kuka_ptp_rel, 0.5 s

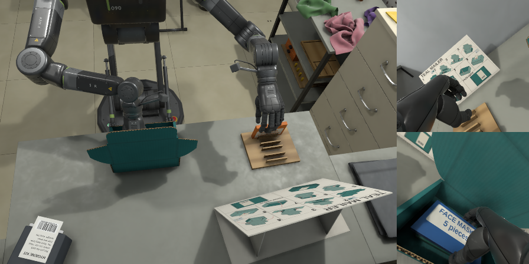R joints 76 16 -84 88 36 -80 76, 557 2 831, 0 0 -100, 100 -3 0, 79, tips 15 -1 125, 21 92 125, 4 94 125, -12 93 122, -28 91 109. L joints 41 48 -10 98 44 -71 14, 592 397 970, 30 -1 -95, -95 0 -30, 30, tips 15 -24 124, 21 -69 125, 4 -70 125, -13 -70 122, -27 -71 110. Torso joints 255. Base. Camera 1074 31 1800, -49 16 -86, 16 98 9

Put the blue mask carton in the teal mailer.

R: PTP_REL {A1 -0.02, A2 0.09, A3 0.02, A4 0.00, A5 0.03, A6 0.09, A7 -0.05}
R: GRIP(64.2)
L: PTP_REL {A1 -1.04, A2 6.33, A3 1.72, A4 -11.69, A5 9.43, A6 -4.27, A7 -9.97}
